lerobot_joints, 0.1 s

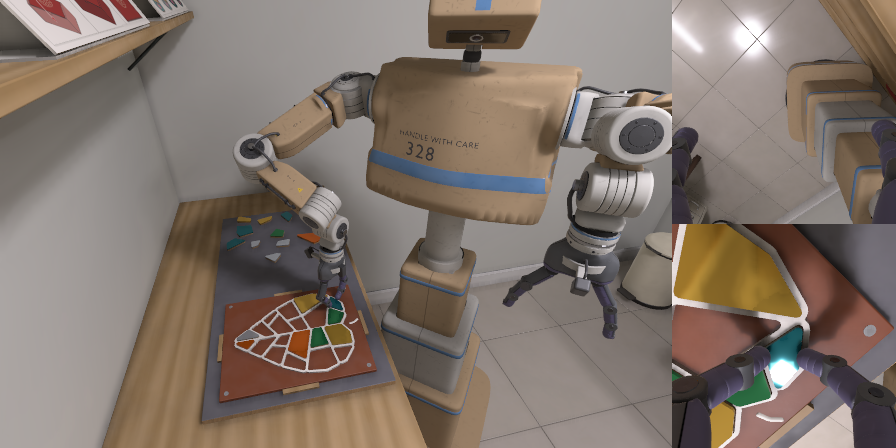R joints 70 30 -109 113 -69 -27 2, 262 -213 47, 0 0 -100, -98 19 0, 19, tips 0 -18 146, 0 17 147. L joints 119 40 -111 125 -76 16 -96, 324 262 284, 0 0 -100, 0 -100 0, 126, tips 0 75 146, 0 -74 147. Torso joints 628. Base. Camera 868 157 753, -72 -42 -55, -49 87 -3
{"right_j1.pos": 70.4, "right_j2.pos": 29.7, "right_j3.pos": -109.4, "right_j4.pos": 113.0, "right_j5.pos": -69.1, "right_j6.pos": -27.4, "right_j7.pos": 2.3, "right_grip.pos": 15, "right_thumb_x.pos": 0.0, "right_thumb_y.pos": -18.4, "right_thumb_z.pos": 145.9, "right_index_x.pos": 0.0, "right_index_y.pos": 17.3, "right_index_z.pos": 146.6, "left_j1.pos": 118.6, "left_j2.pos": 39.5, "left_j3.pos": -111.0, "left_j4.pos": 125.0, "left_j5.pos": -75.7, "left_j6.pos": 16.4, "left_j7.pos": -96.4, "left_grip.pos": 100, "left_thumb_x.pos": 0.0, "left_thumb_y.pos": 74.6, "left_thumb_z.pos": 146.0, "left_index_x.pos": 0.0, "left_index_y.pos": -74.0, "left_index_z.pos": 146.6, "t1.pos": 627.9, "forward.pos": 0.0, "left.pos": 0.0, "turn_left.pos": 0.0}

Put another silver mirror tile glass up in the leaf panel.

{"right_j1.pos": 70.7, "right_j2.pos": 30.0, "right_j3.pos": -109.2, "right_j4.pos": 113.5, "right_j5.pos": -69.5, "right_j6.pos": -27.1, "right_j7.pos": 2.6, "right_grip.pos": 16, "right_thumb_x.pos": 0.0, "right_thumb_y.pos": -18.0, "right_thumb_z.pos": 146.2, "right_index_x.pos": 0.0, "right_index_y.pos": 17.8, "right_index_z.pos": 146.7, "left_j1.pos": 118.6, "left_j2.pos": 39.5, "left_j3.pos": -111.0, "left_j4.pos": 125.0, "left_j5.pos": -75.7, "left_j6.pos": 16.4, "left_j7.pos": -96.4, "left_grip.pos": 100, "left_thumb_x.pos": 0.0, "left_thumb_y.pos": 74.6, "left_thumb_z.pos": 146.0, "left_index_x.pos": 0.0, "left_index_y.pos": -74.0, "left_index_z.pos": 146.6, "t1.pos": 628.0, "forward.pos": 0.0, "left.pos": 0.0, "turn_left.pos": 0.0}
